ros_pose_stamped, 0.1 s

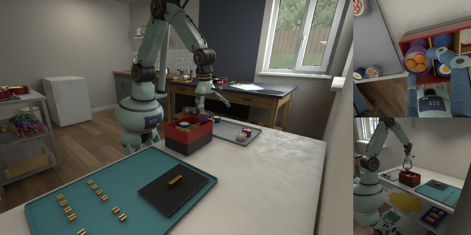R 443 8 950, 6 7 -100, -69 -72 -9, 106, tips 0 -111 126, 31 18 147, -31 18 148. Base. Camera 882 -679 1194, -64 69 -33, 73 68 0
pose: {position: {x: 0.4430, y: 0.0084, z: 0.9501}, orientation: {x: -0.927, y: 0.372, z: -0.014, w: 0.042}}
gripper: {position: 0.1061}
thumb: {thumb_x: 0.0000, thumb_y: -0.1113, thumb_z: 0.1263}
index: {index_x: 0.0308, index_y: 0.0180, index_z: 0.1473}
middle: {middle_x: -0.0315, middle_y: 0.0179, middle_z: 0.1475}
base: {forward: 0.0000, left: 0.0000, turn_left: 0.000}

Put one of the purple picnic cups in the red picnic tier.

pose: {position: {x: 0.4438, y: 0.0082, z: 0.9371}, orientation: {x: -0.927, y: 0.373, z: -0.007, w: 0.046}}
gripper: {position: 0.0914}
thumb: {thumb_x: 0.0000, thumb_y: -0.1120, thumb_z: 0.1262}
index: {index_x: 0.0201, index_y: 0.0167, index_z: 0.1451}
middle: {middle_x: -0.0213, middle_y: 0.0171, middle_z: 0.1454}
base: {forward: 0.0000, left: -0.0002, turn_left: 0.000}
